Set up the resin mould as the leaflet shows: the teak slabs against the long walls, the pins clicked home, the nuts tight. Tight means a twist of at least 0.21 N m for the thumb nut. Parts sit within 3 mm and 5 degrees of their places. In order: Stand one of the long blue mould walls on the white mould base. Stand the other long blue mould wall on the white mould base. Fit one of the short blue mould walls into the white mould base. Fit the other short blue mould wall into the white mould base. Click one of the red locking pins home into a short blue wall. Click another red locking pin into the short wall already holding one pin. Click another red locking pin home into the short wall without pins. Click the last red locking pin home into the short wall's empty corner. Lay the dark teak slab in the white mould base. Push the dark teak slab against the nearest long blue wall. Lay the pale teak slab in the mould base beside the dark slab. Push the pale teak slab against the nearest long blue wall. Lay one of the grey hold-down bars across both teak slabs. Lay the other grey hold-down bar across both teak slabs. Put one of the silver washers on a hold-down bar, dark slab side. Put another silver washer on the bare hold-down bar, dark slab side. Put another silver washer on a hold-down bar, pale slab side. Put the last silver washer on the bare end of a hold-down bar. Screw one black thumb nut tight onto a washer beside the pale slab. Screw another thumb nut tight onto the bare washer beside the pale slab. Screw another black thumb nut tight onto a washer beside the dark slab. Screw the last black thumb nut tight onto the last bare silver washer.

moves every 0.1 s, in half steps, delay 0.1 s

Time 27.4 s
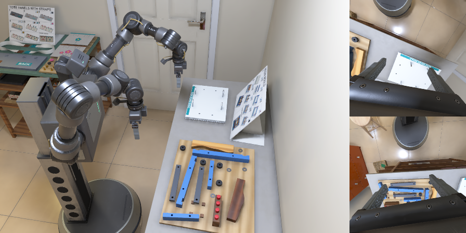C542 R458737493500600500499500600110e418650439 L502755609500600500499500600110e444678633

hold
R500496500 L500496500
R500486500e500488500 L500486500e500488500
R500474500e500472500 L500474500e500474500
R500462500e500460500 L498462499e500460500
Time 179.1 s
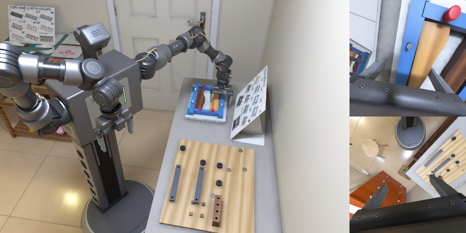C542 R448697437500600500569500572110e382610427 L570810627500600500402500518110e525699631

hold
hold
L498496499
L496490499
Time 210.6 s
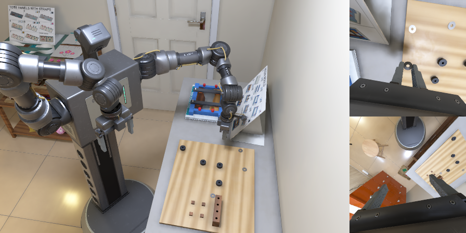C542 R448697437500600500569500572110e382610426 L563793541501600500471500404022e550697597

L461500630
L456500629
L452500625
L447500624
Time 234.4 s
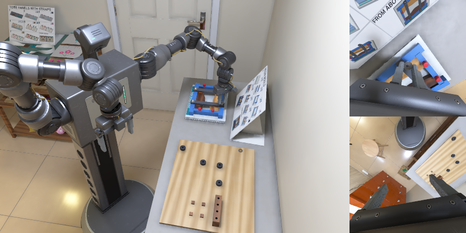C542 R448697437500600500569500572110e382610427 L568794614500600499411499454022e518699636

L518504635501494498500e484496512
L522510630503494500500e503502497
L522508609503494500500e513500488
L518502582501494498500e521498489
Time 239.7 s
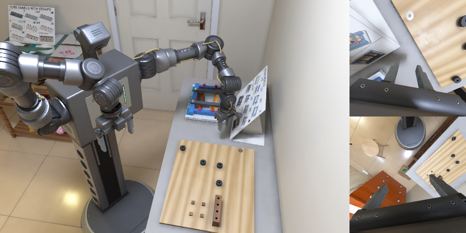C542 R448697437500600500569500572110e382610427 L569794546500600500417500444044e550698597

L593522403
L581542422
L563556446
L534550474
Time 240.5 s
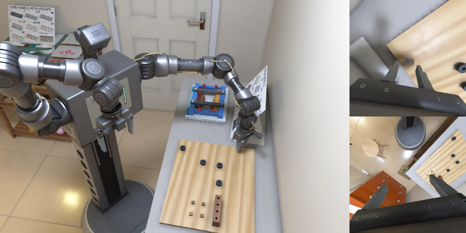C542 R448697438500600500569500572110e382610427 L587806528500600500417500444044e557705571

hold
L500518500500508500495
L500534500500514500500
L499540502500514500500
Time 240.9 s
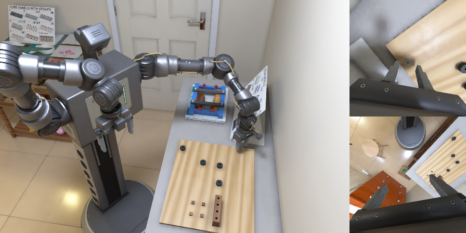C542 R448697437500600500569500572110e382610427 L587810528500600500415500448039e557707570

L500532500500510500500
L500520500500506500500
hold
L500500500
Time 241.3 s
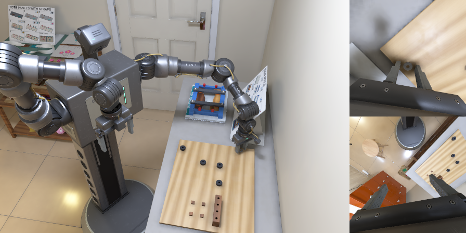C542 R448697437500600500569500572110e382610427 L587814529500600500412500452039e557710568

L500500500498500499473
hold
hold
hold
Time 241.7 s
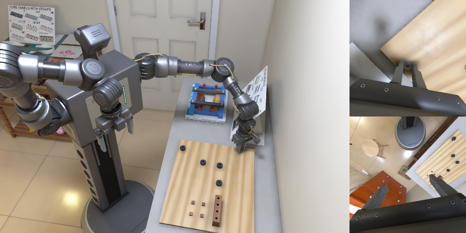C542 R448697437500600500569500572110e382610427 L587814529500600500412500452022e557710569

L498498499
L498488499
L500472500
L500446500
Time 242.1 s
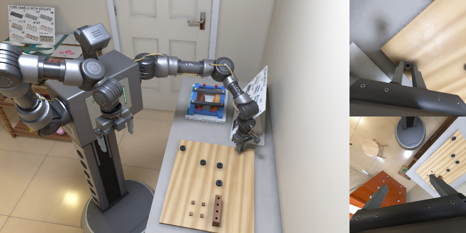C542 R448697437500600500569500572110e382610427 L587812528500600500412500452022e557708570

L500424500
L499420502
L499432502502500501500
L500454500e500468503
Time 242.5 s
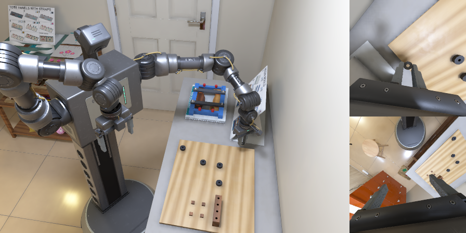C542 R448697437500600500569500572110e382610427 L587797529501600500412500452022e557700574

L501476498e503480497
hold
L500500500
hold
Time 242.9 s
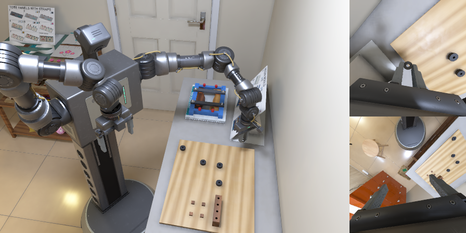C542 R448697437500600500569500572110e382610427 L588794528500600500412500452022e557698574

hold
L481500510
L459500520
L426498539
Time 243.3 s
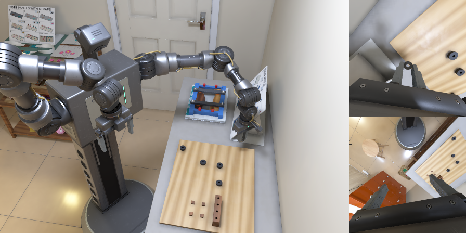C542 R448697437500600500569500572110e382610427 L584794530500600500412500452022e556698578

L402498558
L390500574
L395500581
L407500586
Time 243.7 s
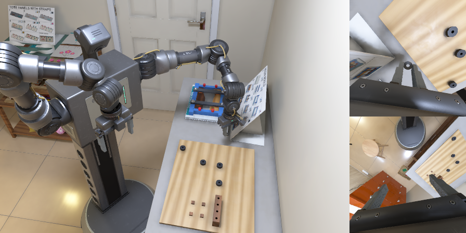C542 R448697438500600500569500572110e382610427 L563793544501600500412501452022e550698597

L422502589
L441502595
L457500598
L473500604
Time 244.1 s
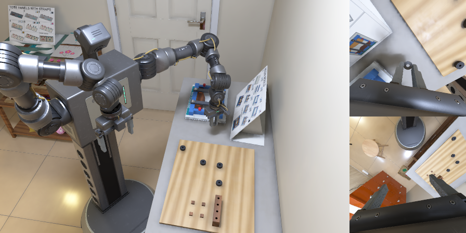C542 R448697437500600500569500572110e382610427 L549794563500600500412500452022e538699617

L490500606
L507500610
L523500610e426504563
L542502613500500500500e435508550
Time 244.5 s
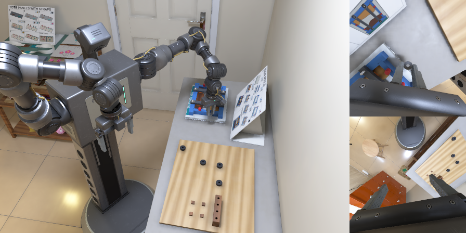C542 R448697437500600500569500572110e382610427 L550794586500600500412500452022e522699633

L557506617e455504533
L567508615e476500516
L569508603
L556504573
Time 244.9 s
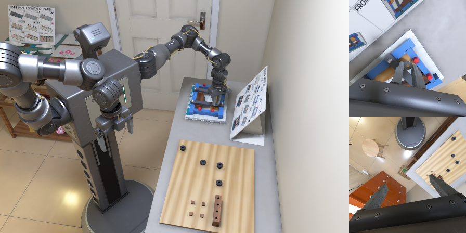C542 R448697438500600500569500572110e382610426 L563795610500600499412499452022e516700638

L537502546
L518498519
L507498504
hold
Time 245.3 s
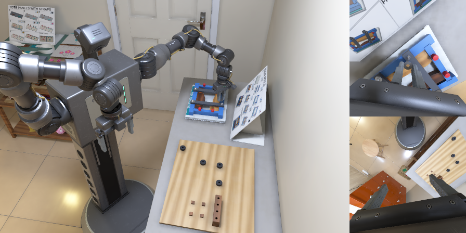C542 R448697437500600500569500572110e382610426 L568795616500600500412500452022e517699637

L500500500
hold
L504504493
L506508487
L508510485
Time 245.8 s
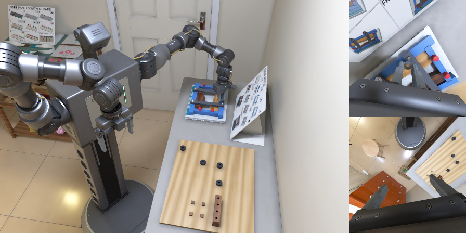C542 R448697438500600500569500572110e382610426 L568796615500600500412500452022e518699636

L506510487
L504510493
L501510498
L500510500
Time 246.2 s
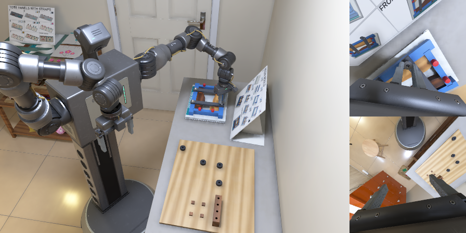C542 R448697437500600500569500572110e382610426 L569799613500600500412500452022e520699634

L498510499
hold
hold
hold
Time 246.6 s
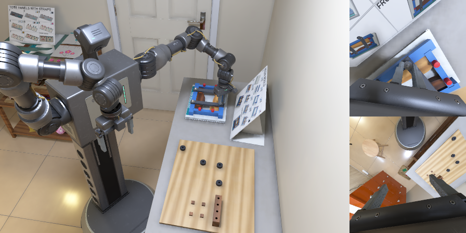C542 R448697437500600500569500572110e382610426 L569800613500600500412500452022e521699634

L500506500
L500514500
L500514500
L500508500500500500512
hold
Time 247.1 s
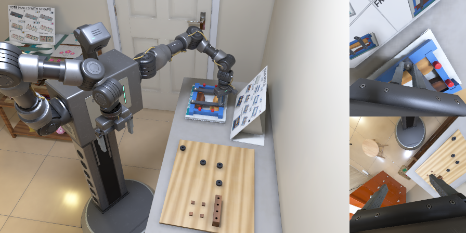C542 R448697437500600500569500572110e382610426 L569802613500600500412500452022e522699633

hold
hold
L500498500
L500488500
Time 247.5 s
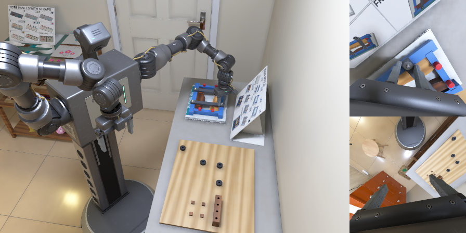C542 R448697437500600500569500572110e382610426 L569802613500600500412500452034e522699633

L498476496500498500500
L497462479500484500500
L494458455500466500517e499506502
L490470420500440500500
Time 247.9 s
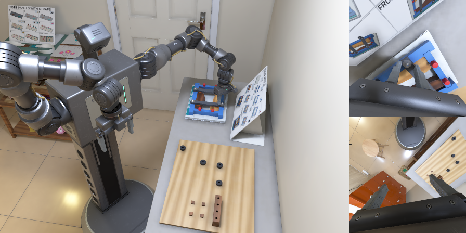C542 R448697438500600500569500572110e382610426 L569796610500600500416500446034e521699634

L487486393502418501500
L486496373500404503500
L484500369499400502500
L483500371500400500500
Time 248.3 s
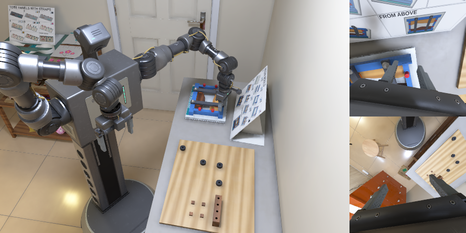C542 R448697437500600500569500572110e382610427 L566794587500600500461500408051e530699626

L483498371500398500500
L483498368500396500500e569494412
L482500365499394502500e568492400
L484500364499394502500e564492391
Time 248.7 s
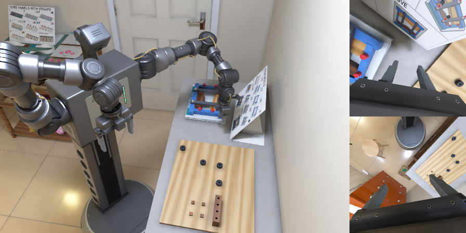C542 R448697438500600500569500572110e382610427 L563793560500600500533500406051e544698608

L482500362500394500500
L482498362500394500500
L481500364500392500500
L481506367499394502500
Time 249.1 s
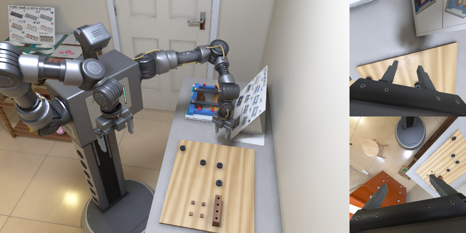C542 R448697437500600500569500572110e382610427 L560794531500600500589500455051e555699582

L483514371500398500500e519516375
L485532386500410500500e509524386
L488550413498432499500e501534408
L494552447498458499500
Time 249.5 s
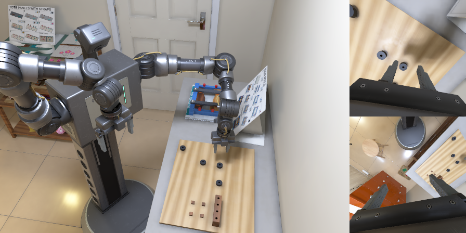C542 R448697437500600500569500572110e382610427 L556798506500600501598500521051e558704558

L497538476498480499500
L500522494
hold
L500500503500500500500
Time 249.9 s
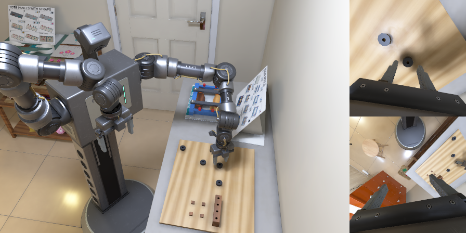C542 R448697438500600500569500572110e382610426 L556806501500600500594500535051e557708554

hold
L500500500500500500494
L500514500
L500530500
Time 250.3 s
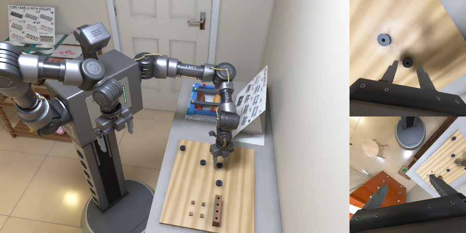C542 R448697437500600500569500572110e382610426 L556806501500600500594500535045e557708554

L500538500
L500534500500498500500
L500522500
hold
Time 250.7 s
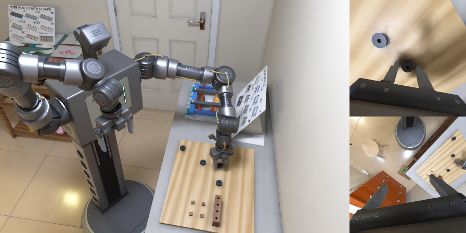C542 R448697437500600500569500572110e382610426 L556813501500600500593500535045e556713552

hold
L500498500500500500474
L500500500
hold
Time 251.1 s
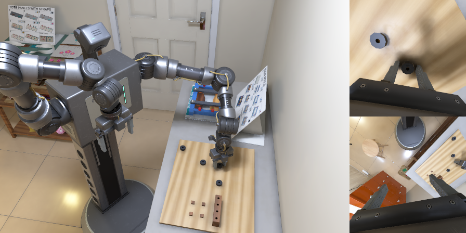C542 R448697437500600500569500572110e382610426 L556813501500600500593500536034e556713552

hold
L500500500
L500490500
L500476500
L500450500
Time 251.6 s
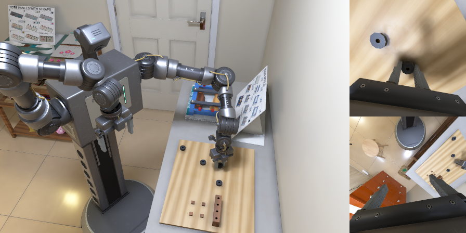C542 R448697437500600500569500572110e382610426 L556812501500600500593500536031e557711553

L499428502
L498420499e506450511
L498428499e505452507
L500450500
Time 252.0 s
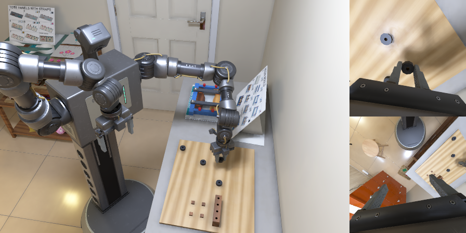C542 R448697438500600500569500572110e382610427 L556798501500600500594500535031e558702556

L500474500
L500490500
hold
L500500500
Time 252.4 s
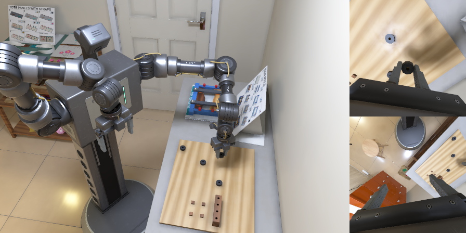C542 R448697437500600500569500572110e382610427 L556793501500600500593500536031e558700556

hold
hold
L502500513500494500500
L505500531500488500500
L508500563500474500500
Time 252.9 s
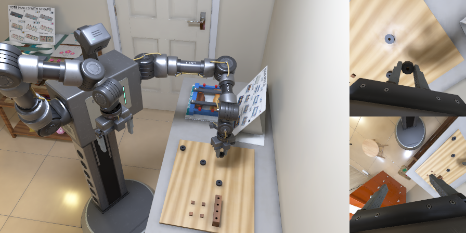C542 R448697437500600500569500572110e382610427 L556793503500600500592500539031e558700559

L515500595500458500500
L518500622499446502500
L519500633499442502500
L522500636500440500500e466490630
